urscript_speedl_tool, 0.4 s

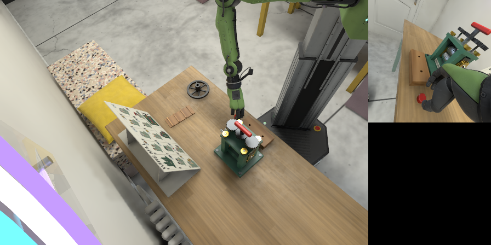R 140 1016 627, -1 100 0, 8 0 -100, 36, tips 15 22 124, 24 72 125, 6 73 125, -10 41 66. Base. Camera 1071, -10 86 50, 99 11 0

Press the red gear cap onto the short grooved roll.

speedl(in_tool([0.001, -0.002, 0.027, 0.01, 0.01, 0.56]), a=5)
rq_move(160)
set_thumb([0.000, -0.005, 0.001])
set_index([0.000, 0.004, 0.001])
set_middle([0.000, 0.001, 0.003])
set_ring([0.000, 0.000, 0.004])
set_base([0.000, 0.000, 0.000])
